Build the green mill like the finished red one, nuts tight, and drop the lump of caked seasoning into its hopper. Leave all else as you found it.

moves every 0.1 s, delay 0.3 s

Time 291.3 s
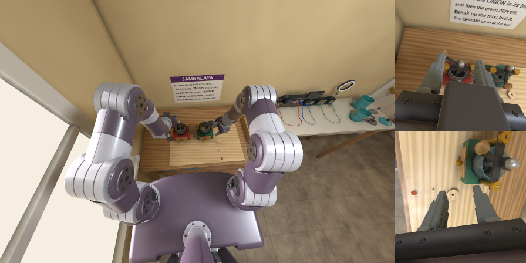C559 R537692362472593524481470594043e550577316 L459655372500558582600499500051e457556300

R517539470497526515500e523535496 L460474506500492500500e491492490
R518540470494526513500e525534504 L468479505500494501500e490489492
R518540470491526511500e527533509 L478484503500496501500e493492495
R518540470490525510500e527534508 L487490501e496496497
R516536472490522508500 Le499499499
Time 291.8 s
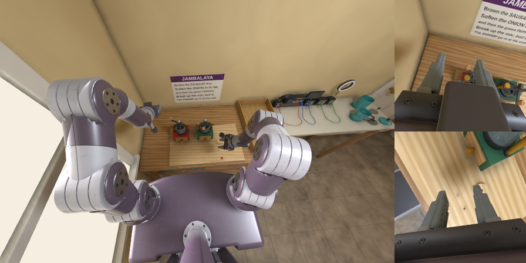C559 R546713348461585535533477591043e563596311 L439641376490558581599500512051e449548293

R513528477492518507500 L498498499501499500500
R509520484494513505500 L499499498
R504511490496507502500
hold
R500500499500501500500
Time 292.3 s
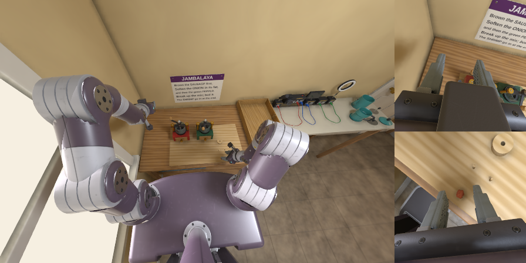C559 R553730335461585536566498575043e574612311 L435638376488557581599500515051e447547292

hold
hold
R498502500500500500493
R496506502500500500488
R494512505
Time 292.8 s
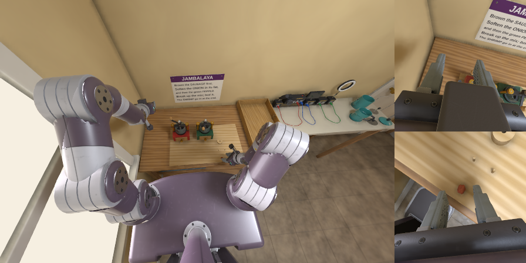C559 R554731334462585536568499573043e575613311 L435639376488557581599500515051e448547292

R492516507
R492517506500500499500
R493515505
R496510503
R498504501
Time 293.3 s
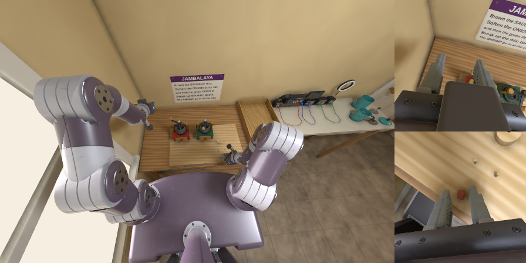C559 R551738337462585536568500573031e572620313 L435639376488557581599500515051e448547292

R499501499
hold
hold
hold
hold
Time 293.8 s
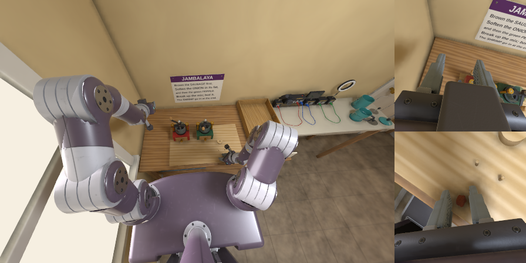C559 R550741338462585536568499573031e570623314 L435639376488557581599500515051e448547292

R500500500
R500502499
R500502499
R500502499
R499502499
R499502499
R500499499
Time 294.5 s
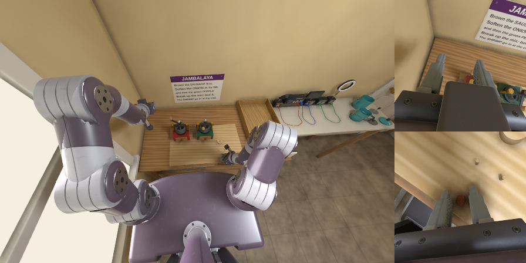C559 R550742338462585536568499573031e570624314 L435639376488557581599500515051e448547292

hold
hold
hold
R499499499
hold
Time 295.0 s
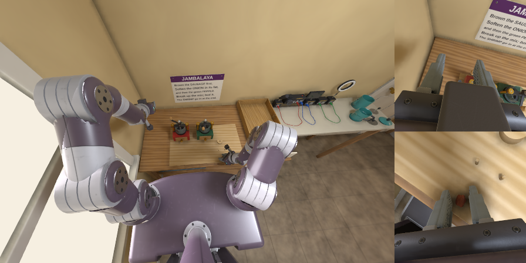C559 R550742338462585536568499573031e570624314 L435639376488557581599500515051e448547292

R499499499500500500497
hold
R500499499500500500497
hold
R500499499500500500497
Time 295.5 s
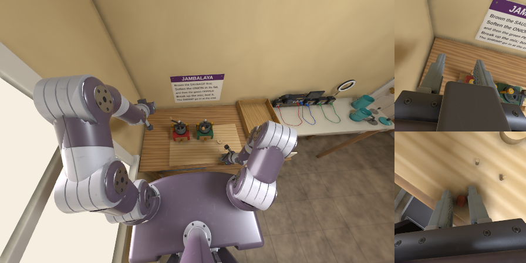C559 R550742338462585536568499573028e570624314 L435639376488557581599500515051e448547292

hold
R500499499501500500497
hold
R499499499500500500497
hold
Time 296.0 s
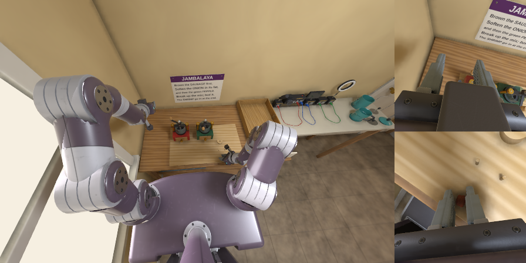C559 R550742338462585536568499573019e570624314 L435639376488557581599500515051e448547292

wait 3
R500500499500500500497
hold
hold
R500493500
R499484501
R496472506499500499500
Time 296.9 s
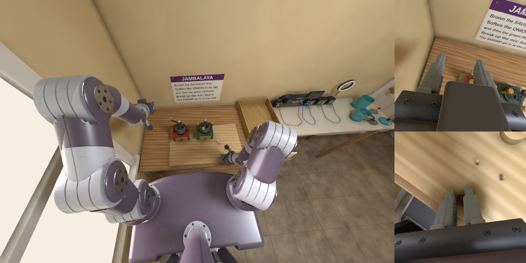C559 R550742338462585536568499573017e570624314 L435639376488557581599500515051e448547292

R493463511498500498500
R488459518497501497500
R484459525496502496500
R482458529495502496500
R482458530495502496500
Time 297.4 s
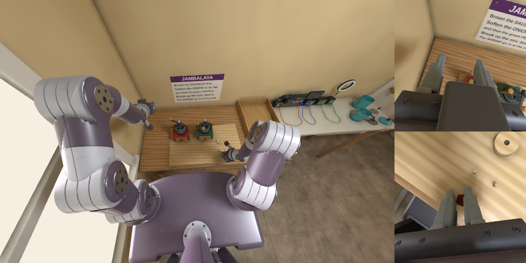C559 R548729342464587535568499573017e565608316 L435639376488557581599500515051e448547292

R483458531495502495500
R482458531495502495500
R482458530495502496500
R483460529496502496500
R484464528496501496500
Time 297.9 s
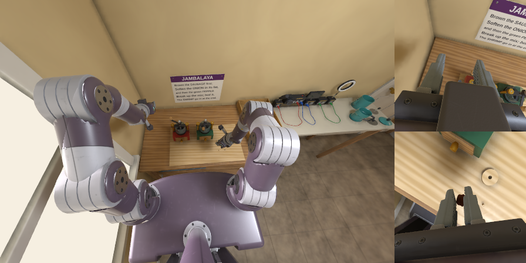C559 R539708358473592528572499570017e551585323 L435639376488557581599500515051e448547292

R485468525496501496500
R485474524496502496500
R484479526496502497500
R484484527497502497500
R482489533497502496500
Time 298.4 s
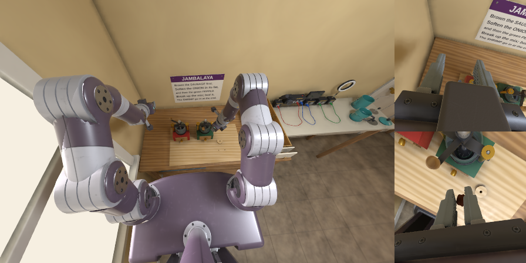C559 R530689372481596522574499568017e542569332 L435639376488557581599500515051e448547292

R479494540496502495500
R478501542496503494500
R479508538496503494500
R483517529496502495500
R490526517496502495500
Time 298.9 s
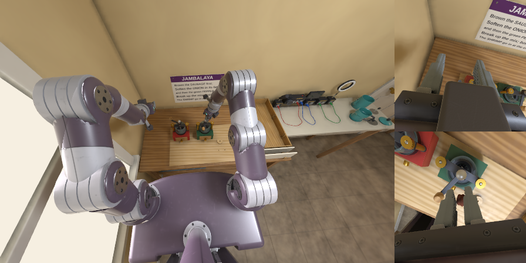C559 R520683391489598515576499565017e533577336 L435638376488557581599500515051e448547292

R496530507495502496500
R500528500494501497500
R501521498495501498500
R501512497497500499500
R500505498498500500500
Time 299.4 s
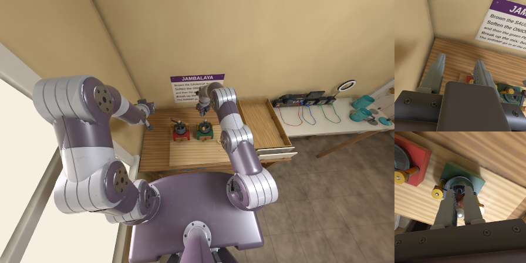C559 R514694401499600505578498563017e528601342 L435639375488557581599500515051e448547291

R500501499
R501500498
hold
hold
R501501498500501500500
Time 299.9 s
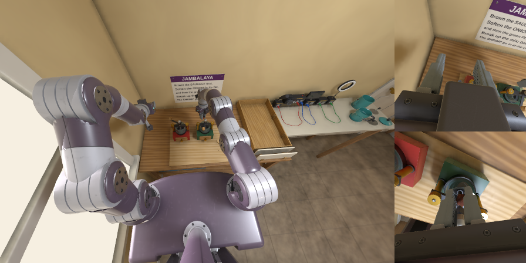C559 R514699401500600500578500562017e528608342 L435639376488557581599500515051e448547291

R501504498500502500500
R501507497500504500500
R502509496500506500500
R503509494500506500500
R503508493
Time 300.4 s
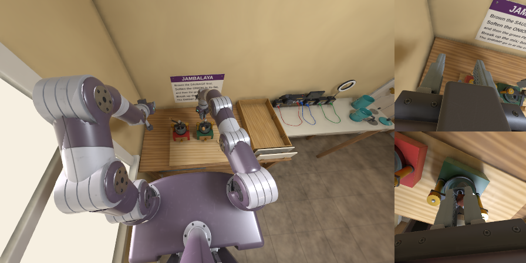C559 R514701401500600500579500561017e528609342 L435639376488557581599500515051e448547291

R503505494
R502502495
R501500497
hold
hold
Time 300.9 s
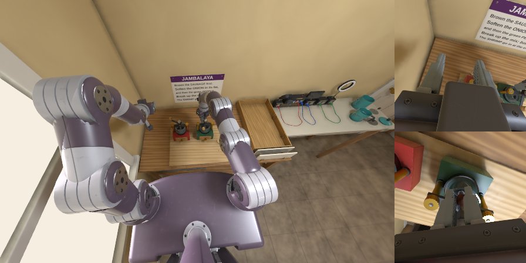C559 R515705399500600500583500556017e528609342 L435639376488557581599500515051e448547291

hold
hold
hold
R502499498
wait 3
R500499499501501500509
hold
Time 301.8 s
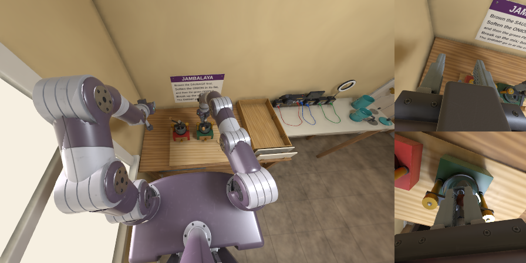C559 R516705398500600500583500556017e528608342 L435639376488557581599500515051e448547291

R501499499500500500500
hold
hold
hold
R500497498
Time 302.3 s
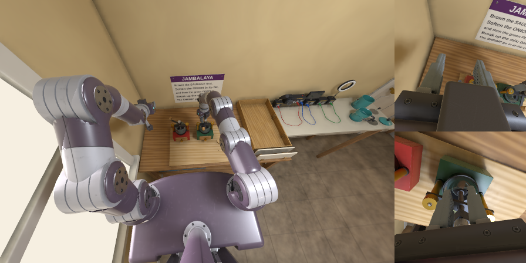C559 R516705398500600500583500555026e529608342 L435639376488557581599500515051e448547291

R500493499
R500488500500500500506
R500481500501500501500
R499474501503500501517
R499471502506500501500
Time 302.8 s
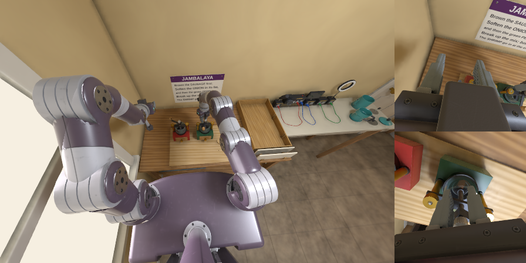C559 R516703399500600500583500555027e528607342 L435639376488557581599500515051e448547291

R499471503509500502512
R499474504513500503500
R499475504517500504511
R499475504519500504500
R499475504518500504503
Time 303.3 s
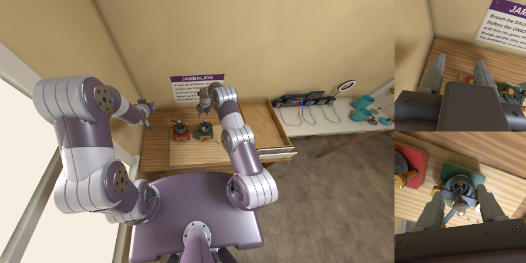C559 R515689401497599514584495555056e529589339 L435639376488557581599500515051e448547291

R499477504517499504500
R499481504515500504500
R500486503511500502500
R500491501506500501500
R499495500503500501500
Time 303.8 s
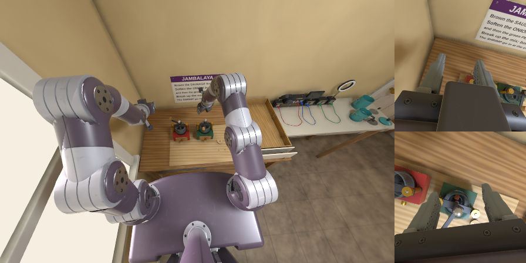C559 R514678403490589544584484551070e530574333 L435639376488557581599500515051e448547292

hold
hold
hold
hold
hold
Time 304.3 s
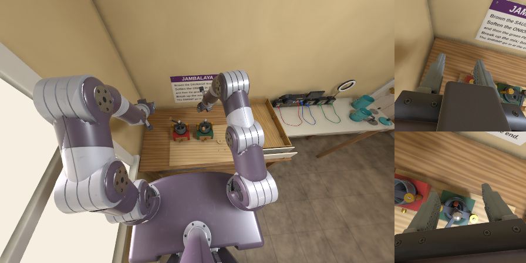C559 R514675404489586550584482551070e531572332 L435639376488557581599500515051e448547292

hold
hold
hold
hold
hold
